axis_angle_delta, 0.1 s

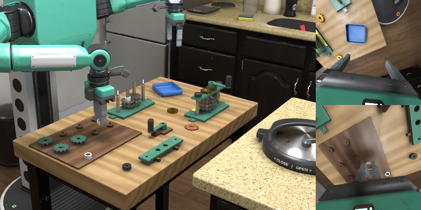R 567 -266 86, 1 0 -100, 97 -25 1, 21. L 436 329 203, 1 -1 -100, -82 58 -2, 110. Base. Camera 1487 -1198 699, -55 74 -40, 80 60 1

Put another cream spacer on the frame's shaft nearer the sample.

right position: -1.6 4.7 2.0; rotation: 0.55 0.83 0.12 0.2; gripper: 1.5
left position: 0.0 0.0 0.0; rotation: -0.76 -0.64 0.07 0.1
base: 0.0 0.0 0.0
